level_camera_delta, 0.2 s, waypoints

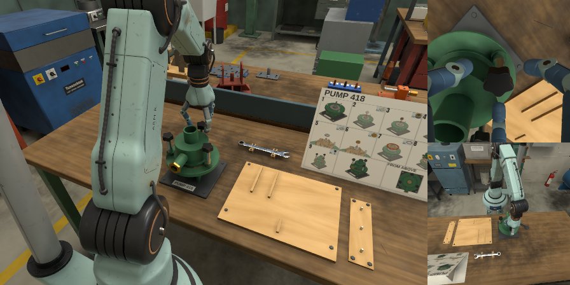R -53 488 744, -1 100 0, 99 1 -10, 65, tips 0 -41 147, 35 20 147, -35 21 146. Base. Camera 653, -1 61 79, 100 2 0

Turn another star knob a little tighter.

R500482500t500500500i500500500m500500500
